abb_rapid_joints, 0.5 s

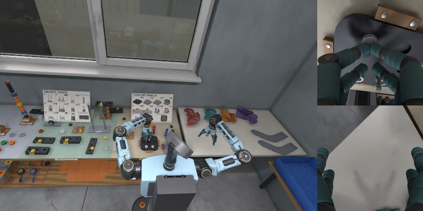R joints -23 99 45 113 -73 106 161, 376 -382 207, 0 0 -100, 65 76 0, 112, tips 19 -66 131, 19 66 131, -19 66 131, -19 -66 131. L joints 93 23 -101 71 -73 88 -29, 509 102 37, -21 -6 -98, 26 -97 0, 0, tips 18 6 128, 19 -6 128, -19 -11 131, -19 11 131. Torso joints 537. Base. Camera -457 186 1236, 76 -12 -64, -7 -99 10
T_ROB_R: MoveAbsJ [-23.0,99.5,44.5,112.6,-73.2,106.1,160.5], vmax, fine, tool0;
T_ROB_R: g_MoveTo 111.7;
T_ROB_R: Set_thumb [18.6,-65.9,131.1];
T_ROB_R: Set_index [18.6,65.8,131.2];
T_ROB_R: Set_middle [-18.6,65.8,131.2];
T_ROB_R: Set_ring [-18.6,-65.8,131.2];
T_ROB_L: MoveAbsJ [92.8,23.0,-100.9,71.1,-72.9,87.7,-28.5], vmax, fine, tool0;
T_ROB_L: g_MoveTo 0.0;
T_ROB_L: Set_thumb [18.3,5.6,128.5];
T_ROB_L: Set_index [18.6,-6.4,128.5];
T_ROB_L: Set_middle [-18.6,-11.5,131.2];
T_ROB_L: Set_ring [-18.6,11.4,131.0];
Set_torso [537.0];
Set_base [0.0,0.0,0.0];

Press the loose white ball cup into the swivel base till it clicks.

T_ROB_R: MoveAbsJ [-22.7,99.2,44.7,112.7,-73.2,106.5,160.6], vmax, fine, tool0;
T_ROB_R: Set_thumb [18.6,-65.8,131.2];
T_ROB_R: Set_index [18.6,65.7,131.2];
T_ROB_R: Set_middle [-18.6,65.7,131.2];
T_ROB_R: Set_ring [-18.6,-65.7,131.2];
T_ROB_L: MoveAbsJ [94.2,23.2,-100.1,71.3,-71.8,90.0,-28.2], vmax, fine, tool0;
T_ROB_L: g_MoveTo 27.6;
T_ROB_L: Set_thumb [19.1,23.6,134.8];
T_ROB_L: Set_index [18.6,-19.3,133.9];
T_ROB_L: Set_middle [-18.6,-11.9,130.8];
T_ROB_L: Set_ring [-18.6,11.8,130.7];
Set_base [0.0,0.2,0.0];
